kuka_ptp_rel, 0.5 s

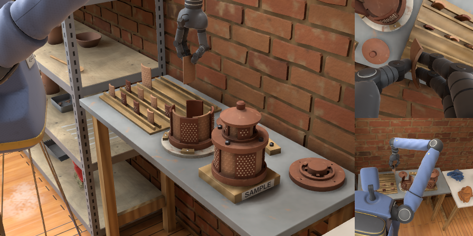R joints 130 16 -119 107 -62 35 47, 687 19 239, -6 1 -100, -66 75 5, 4, tips 0 -14 177, 15 12 178, -15 13 178. Torso joints 605. Base. Camera 332 -1576 826, 16 88 -45, 98 -20 -3

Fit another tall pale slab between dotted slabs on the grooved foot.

PTP_REL {A1 5.98, A2 3.34, A3 -8.15, A4 3.25, A5 1.98, A6 0.96, A7 -42.33}
GRIP(0.0)
